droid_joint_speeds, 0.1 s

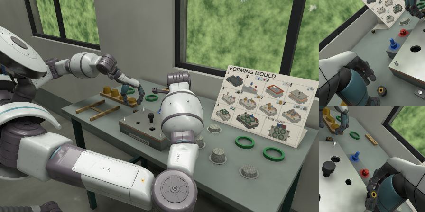R joints 105 60 -51 114 80 -75 9, 728 -234 958, 4 -1 -100, 77 64 2, 18, tips 22 38 153, 33 76 154, 8 78 155. L joints 123 51 -77 124 65 -77 54, 692 99 936, 0 0 -100, -94 33 0, 42, tips 22 -27 153, 34 -89 154, 9 -89 154. Torso joints 281. Base. Camera 37 -964 1511, 56 70 -44, 78 -63 -3

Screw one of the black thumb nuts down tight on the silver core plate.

[-0.03, 0.00, -0.01, 0.01, -0.02, 0.03, 0.00, 0.97, 0.000, 0.000, 0.000, 0.000, 0.000, 0.000, 0.000, 0.000, 0.000, 0.00, 0.00, 0.00, 0.00, 0.00, 0.00, 0.00, 0.65, 0.000, 0.000, 0.000, 0.000, 0.000, 0.000, 0.000, 0.000, 0.000, 0.000, 0.000, 0.000, 0.00]
